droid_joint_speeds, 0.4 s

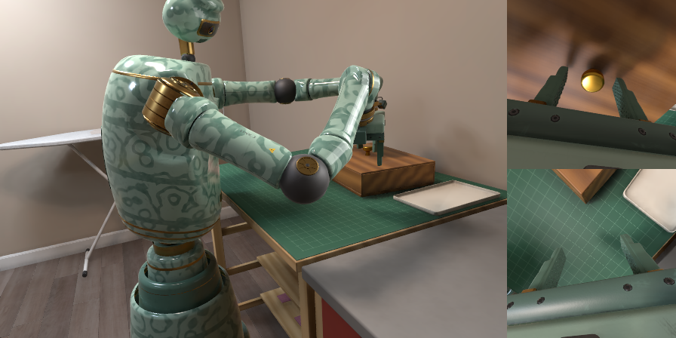R joints 69 29 -41 105 116 -129 34, 539 -124 921, 14 34 -93, 93 -37 0, 80. L joints 98 16 -82 52 120 -114 95, 658 156 888, 0 0 -100, 38 -93 0, 66. Torso joints 229. Base. Camera 240 -998 1164, 2 96 -26, 100 -5 -8

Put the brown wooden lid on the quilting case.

[0.00, 0.00, 0.00, 0.00, 0.00, 0.00, 0.00, 0.27, 0.18, 0.22, -0.02, 0.42, 0.30, -0.24, 0.34, 0.36, 0.000, 0.000, 0.000, 0.000]
